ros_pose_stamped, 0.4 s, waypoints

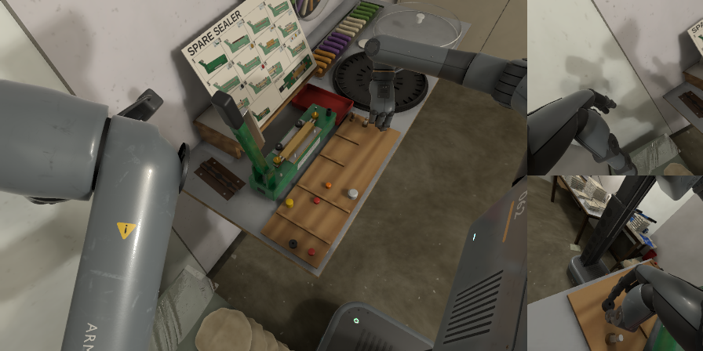R 364 -532 907, 1 -1 -100, -42 91 -1, 7, tips 16 30 123, 25 62 125, 6 44 68, -13 41 60. L 582 167 1312, 0 0 -100, -100 0 0, 96, tips 17 13 122, 29 -106 123, 6 -107 125, -18 -107 121. Base. Camera 265 214 1660, 34 -44 -83, -85 -53 -7
right_pose: {position: {x: 0.3639, y: -0.5316, z: 0.9066}, orientation: {x: -0.218, y: 0.976, z: -0.004, w: 0.002}}
right_gripper: {position: 0.0065}
right_thumb: {thumb_x: 0.0164, thumb_y: 0.0299, thumb_z: 0.1233}
right_index: {index_x: 0.0249, index_y: 0.0621, index_z: 0.1251}
right_middle: {middle_x: 0.0056, middle_y: 0.0438, middle_z: 0.0681}
right_ring: {ring_x: -0.0133, ring_y: 0.0407, ring_z: 0.0602}
left_pose: {position: {x: 0.5823, y: 0.1666, z: 1.3117}, orientation: {x: -0.708, y: 0.707, z: -0.001, w: 0.000}}
left_gripper: {position: 0.0960}
left_thumb: {thumb_x: 0.0169, thumb_y: 0.0127, thumb_z: 0.1220}
left_index: {index_x: 0.0291, index_y: -0.1060, index_z: 0.1235}
left_middle: {middle_x: 0.0056, middle_y: -0.1069, middle_z: 0.1246}
left_ring: {ring_x: -0.0180, ring_y: -0.1070, ring_z: 0.1210}
base: {forward: 0.0000, left: 0.0000, turn_left: 0.000}

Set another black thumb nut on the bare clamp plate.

right_pose: {position: {x: 0.4354, y: -0.4716, z: 0.9319}, orientation: {x: -0.127, y: 0.992, z: -0.002, w: 0.002}}
right_gripper: {position: 0.0000}
right_thumb: {thumb_x: 0.0181, thumb_y: 0.0362, thumb_z: 0.1219}
right_index: {index_x: 0.0238, index_y: 0.0549, index_z: 0.1230}
right_middle: {middle_x: 0.0056, middle_y: 0.0437, middle_z: 0.0656}
right_ring: {ring_x: -0.0133, ring_y: 0.0412, ring_z: 0.0590}
left_pose: {position: {x: 0.5829, y: 0.1670, z: 1.3115}, orientation: {x: -0.708, y: 0.707, z: -0.001, w: 0.000}}
base: {forward: -0.0001, left: -0.0001, turn_left: 0.000}
